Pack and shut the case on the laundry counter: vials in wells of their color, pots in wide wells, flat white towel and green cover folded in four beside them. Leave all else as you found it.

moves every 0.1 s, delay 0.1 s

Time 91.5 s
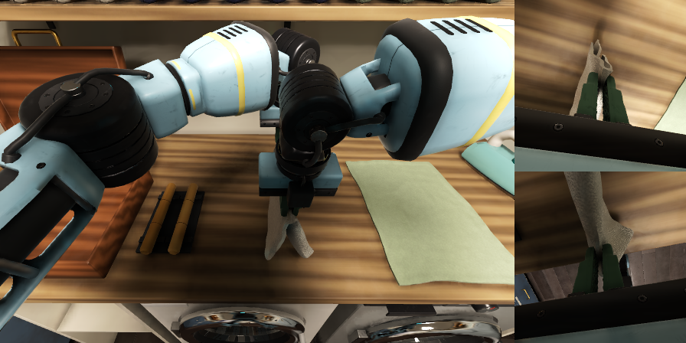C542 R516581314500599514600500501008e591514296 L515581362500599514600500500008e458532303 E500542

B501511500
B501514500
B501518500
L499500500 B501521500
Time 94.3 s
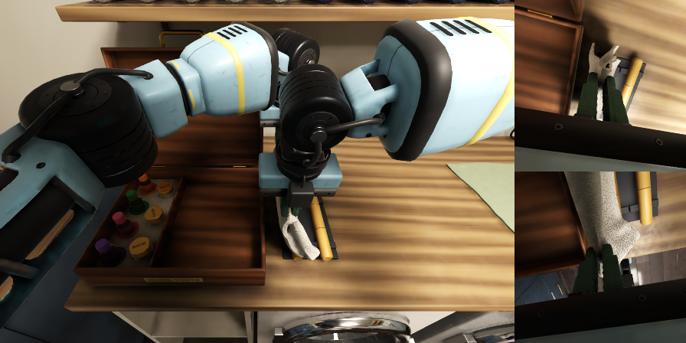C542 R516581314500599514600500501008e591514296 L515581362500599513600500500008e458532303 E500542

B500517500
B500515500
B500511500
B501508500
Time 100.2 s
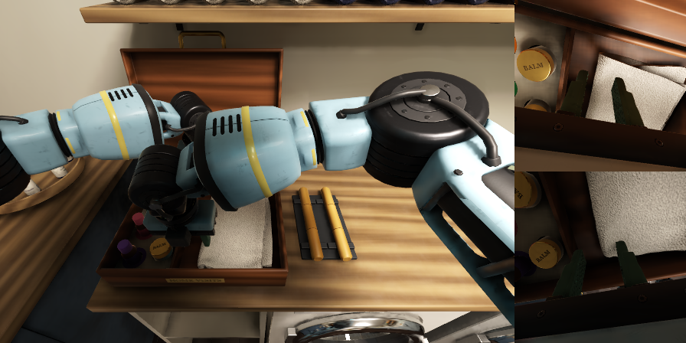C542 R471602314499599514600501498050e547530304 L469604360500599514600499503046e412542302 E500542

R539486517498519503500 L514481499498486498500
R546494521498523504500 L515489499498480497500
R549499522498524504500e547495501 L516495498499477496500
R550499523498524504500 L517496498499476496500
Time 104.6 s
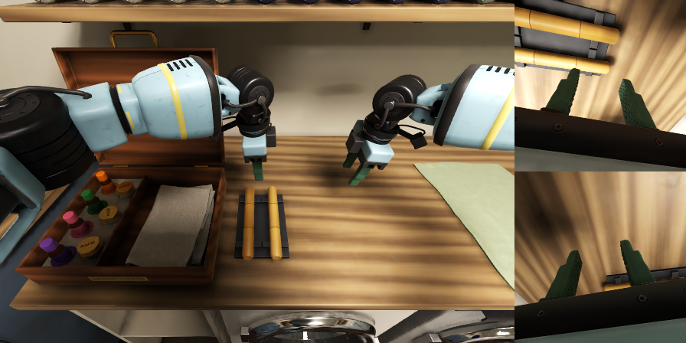C542 R561596356490599512499512401050e614532290 L502594357508599512502488599051e435537306 E500542

B499464500
B500463500
B500462500
B499462501
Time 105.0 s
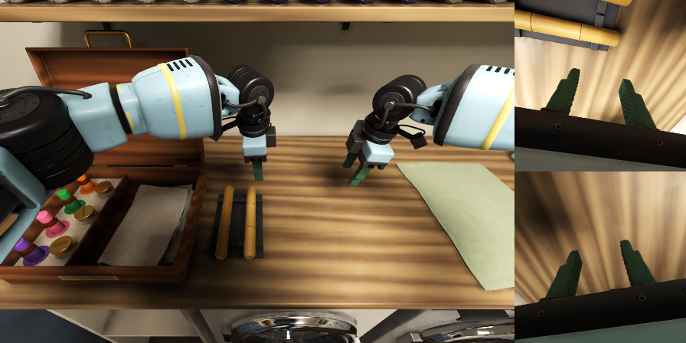C542 R561596356490599512499512401050e615532290 L502594357509599512502488599051e435537306 E500542

B499461501
B499460500
B499460500
B499460500
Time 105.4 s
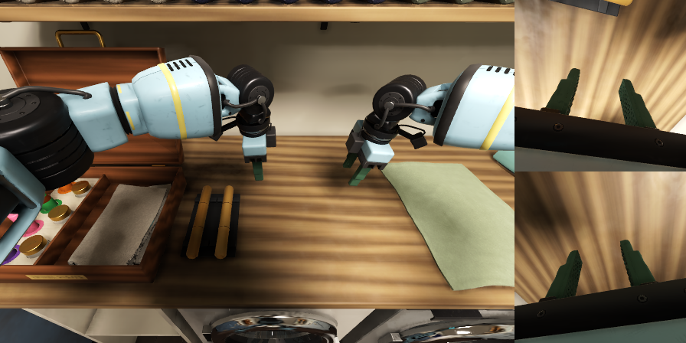C542 R561596356490599512499512401050e614532290 L502594357508599512502488599051e434537306 E500542

B499459500
B499459500
B499459500
B499459500
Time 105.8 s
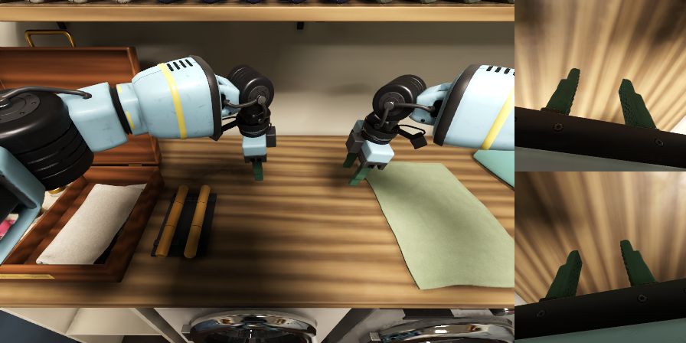C542 R561596356490599512499512401050e614532290 L501594357508599512502488599051e434537306 E500542

B499459501
B499460501
B499460500
B499460500
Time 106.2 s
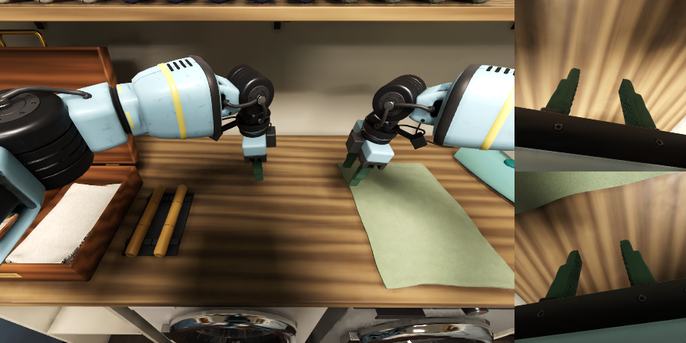C542 R561596356490599512499512401050e614532290 L502594357508599512502488599051e435537306 E500542

B500461500
B500461500
B499462500
B499463500
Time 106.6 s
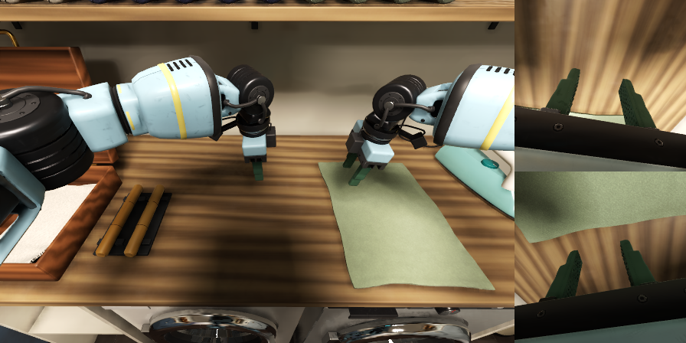C542 R561596356490599512499511401050e614532289 L501594357508599512502488599051e434537305 E500542

B499464500
B499465500
B499465501
B499466501
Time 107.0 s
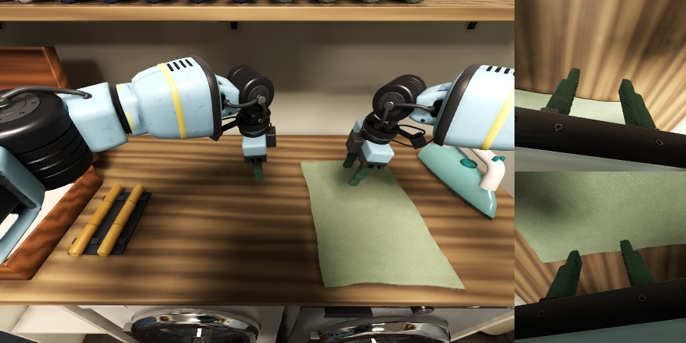C542 R561596356490599512499512401050e614532290 L502594357508599512502488599051e435537306 E500542

B499468500
B500469500
B500470500
B499472500
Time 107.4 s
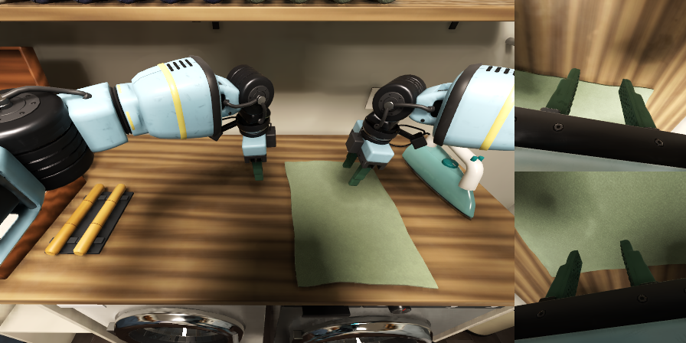C542 R561596356490599512499511401050e613532290 L502594357508599512502488599051e433537306 E500542

B499474500
B500475500
B500476500
B499478500
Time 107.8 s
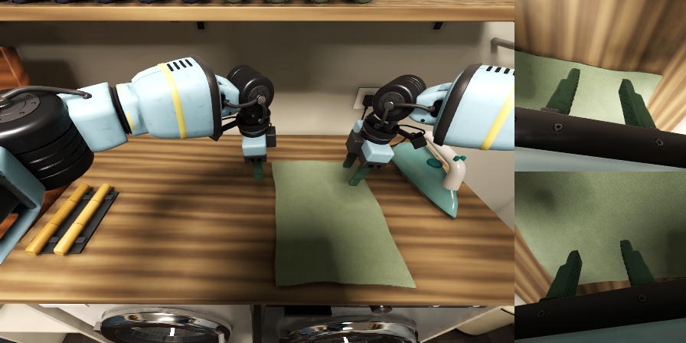C542 R561596356490599512499512401050e614532290 L502594357508599512502488599051e434537306 E500542

B499480500
B500481500
B500483500
B500485500
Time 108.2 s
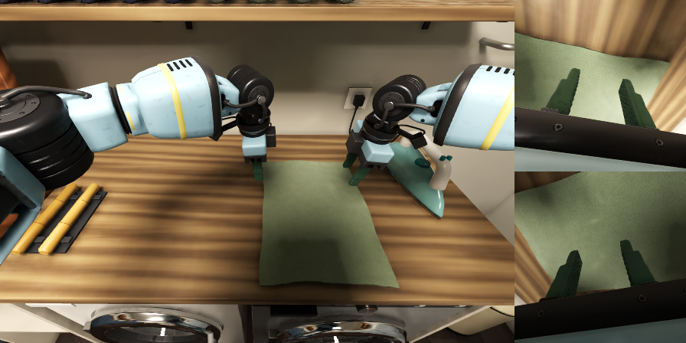C542 R561596356490599512499512401050e614532290 L501594357508599512502488599051e434537306 E500542

B500487500
B499489500
B499491500
B500493500
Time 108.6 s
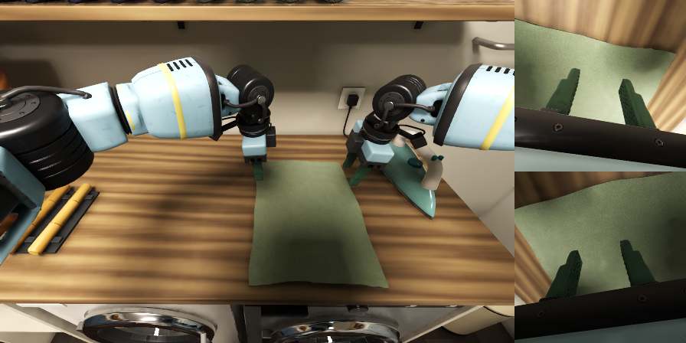C542 R561596356490599512499512401050e614532290 L501594357508599512502488599051e434537306 E500542

B500495500
B500497500
hold
hold
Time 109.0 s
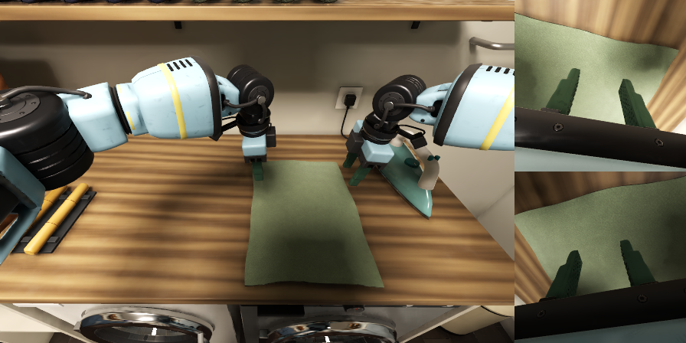C542 R561596356490599512499511401050e614532290 L501594357508599512502488599051e434537306 E500542

hold
hold
hold
R502508499499500499500 L500509499499500501500
R505525496497501497500 L500527496497500502500
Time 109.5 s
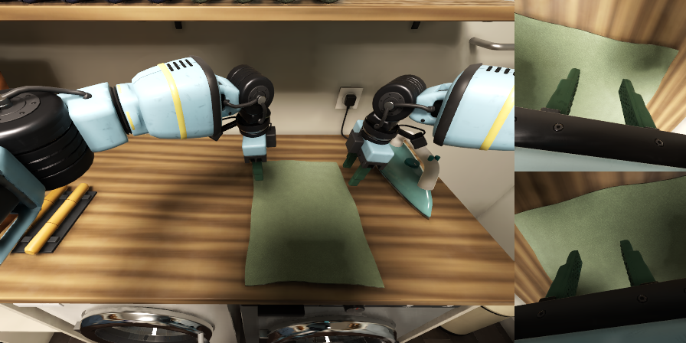C542 R561596356490599512499511401050e614532290 L501594357508599512502488599051e435538306 E500542

R508540493495501496500 L500542494495501504500
R509544492494501496500 L500546494494501504500
R509542493494501496500 L499544494495500504500
R507540493495501496500 L499543494496500504500
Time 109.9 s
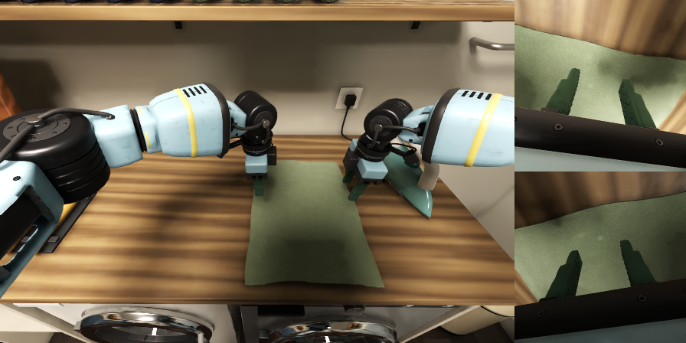C542 R565613353496600504497504400050e612540292 L501612354503600504503496600051e439548306 E500542

R505535495497500497500 L499538495496500503500
R503528497499500498500 L500530498
R502520499 L500520500
R501514499 L500511500
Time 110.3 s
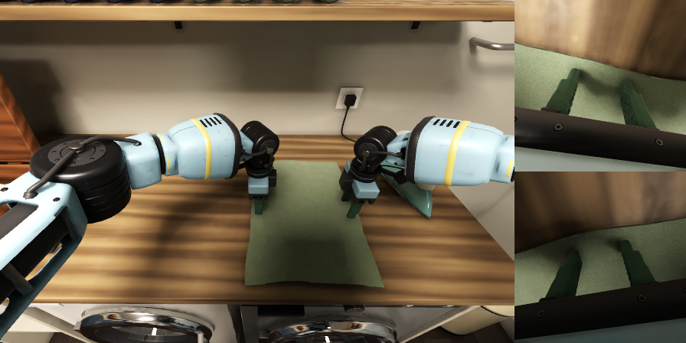C542 R566625352500600501497501400050e611545294 L501626353500600500503500600050e443555306 E500542

R501511499 L500509500
R501508499 L500507500
R501506499 L500506500
R501505499 L500504500
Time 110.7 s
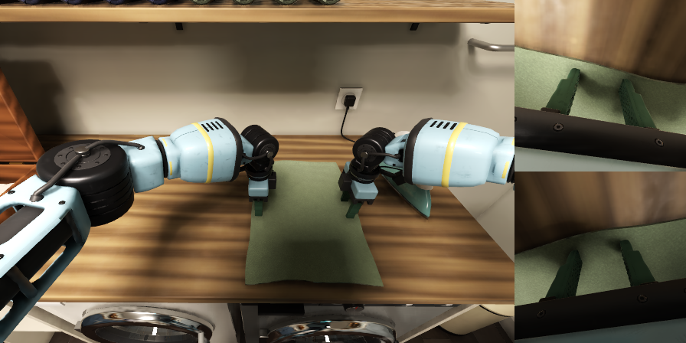C542 R567625352500600501497501400050e611545295 L501627353500600500503500600050e443555307 E500542

R501504499 L500503500
R501503499 L500502500
R501503499499500500490 L500502500500501500490
R501502499499500500490 L500502500500501500490
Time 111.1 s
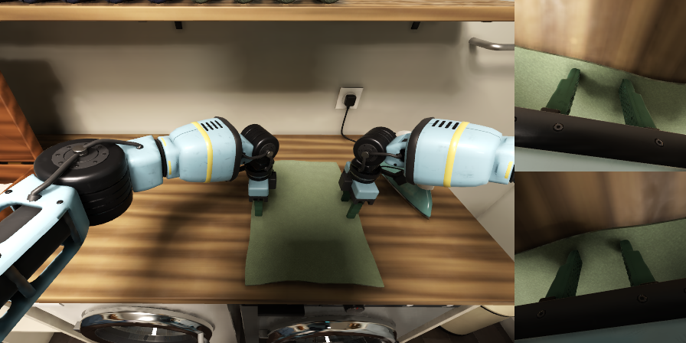C542 R566625352500600501497501400049e611545294 L501626353500600500503500600050e443555306 E500542

R501503500499500500490 L500501500500500500490
R501503500499500500490 L500502500500500500490
R501503499500500500490 L500502500499500500490
R500503499500500500490 L500503500499500500490
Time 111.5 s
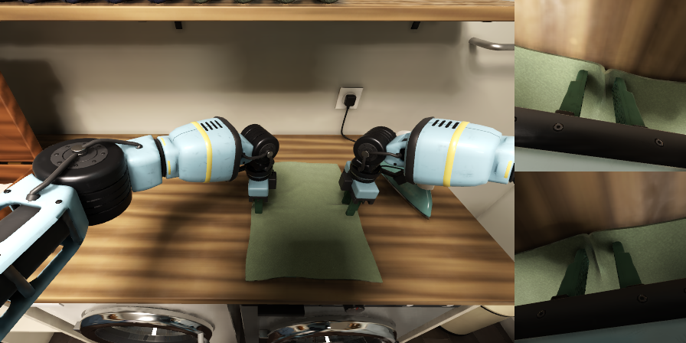C542 R567625352500600500497500400029e611545294 L501626353500600501504499600030e443555306 E500542

R500503499499500500490 L500503500500500500490
R501504500499500500490 L500503500500500500490
R501504500500500500490 L500503500500500500490
R501504500500500500494 L500503500500500500494
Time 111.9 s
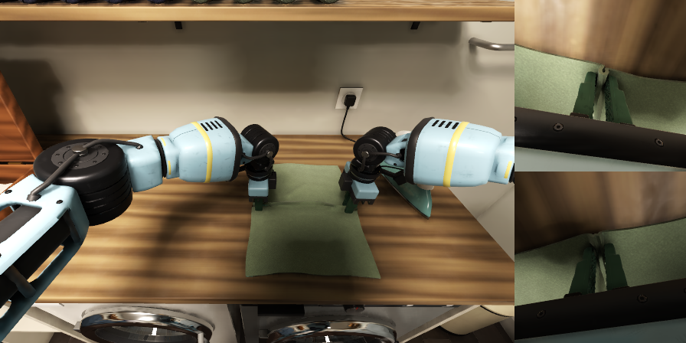C542 R566625352500600500497500400010e611545294 L501626353500600500503500600011e443555306 E500542

R501504500499500500495 L499504500499500500494
L499504500
hold
L499504500500500501500
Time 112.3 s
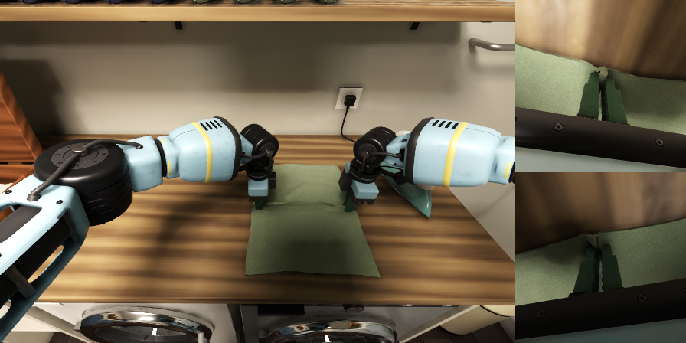C542 R566625352500600500497500400006e611545294 L501626353501600500503500600006e443555306 E500542

L499504500500500501490
hold
hold
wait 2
R501483500 L499484501
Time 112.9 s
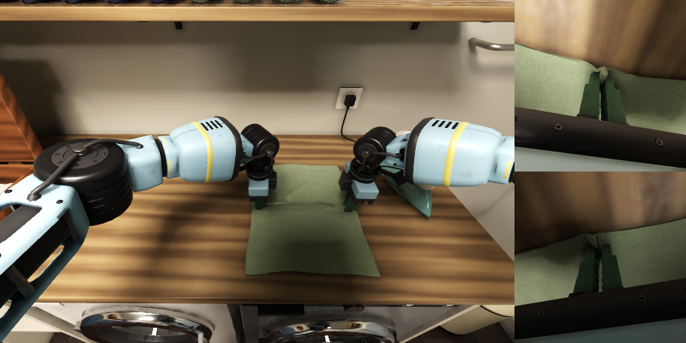C542 R566625352500600500497500400006e611545294 L501626353500600500503500600005e443555306 E500542

R501462500 L499463501
R499450502 L500450501
R498451501 L499451500
R495453505501500499500 L495453504501500500500
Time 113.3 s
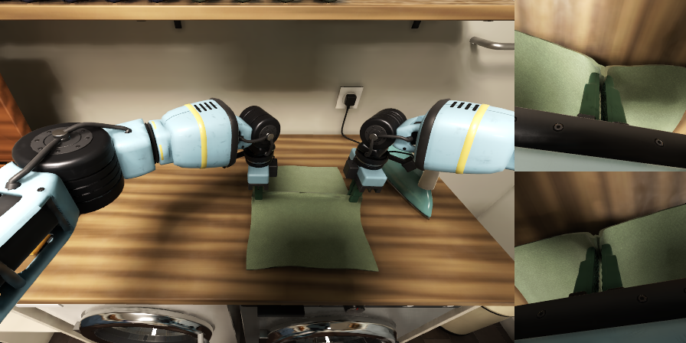C542 R566609351500600500497500400006e613537292 L501610353500600500503500600005e441545306 E500542

R490456512504500499500e491478502 L491455509502500500500
R484462518507499500500e488480504 L485460516507499500500
R479467523510498500500 L481465521511499500500
R477470526512498500490 L478469525513499500500
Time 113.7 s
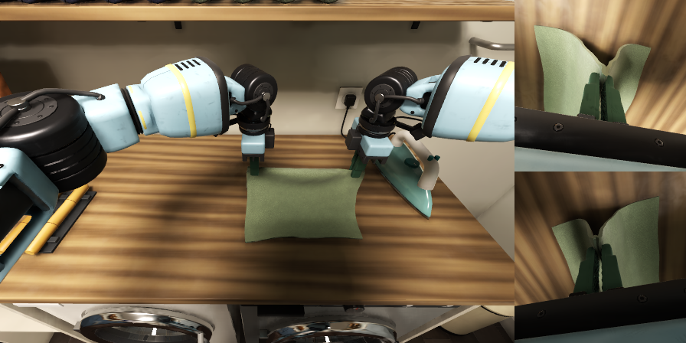C542 R561591357500600508498508400006e608528293 L496591358500600508502492600005e435535305 E500542

R476471528513499500500 L476471527513499500500
R476474529513499499500 L475473528513498500500
R475476525512499499500 L476476524512498500500
R481492506508499500500 L481492505
